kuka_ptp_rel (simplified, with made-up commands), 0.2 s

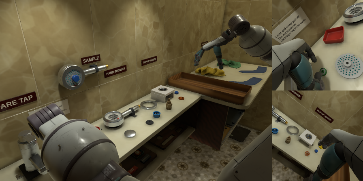R joints 32 59 5 144 53 -97 42, 503 -328 1064, 0 0 -100, 100 0 0, 119, tips 21 -14 152, 30 130 154, 6 130 155. L joints 54 49 -22 80 66 -64 -22, 789 482 846, -1 0 -100, -90 43 1, 22, tips 24 -29 133, 25 -88 135, 8 -54 93. Torso joints 481. Camera 226 749 1348, 55 -73 -39, -80 -60 -2

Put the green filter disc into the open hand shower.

R: PTP_REL {A1 -0.06, A2 0.01, A3 0.08, A4 0.08, A5 0.02, A6 -0.02, A7 0.03}
L: PTP_REL {A1 0.02, A2 -0.04, A3 0.11, A4 -0.34, A5 0.51, A6 -0.18, A7 -0.26}
L: GRIP(22.2)
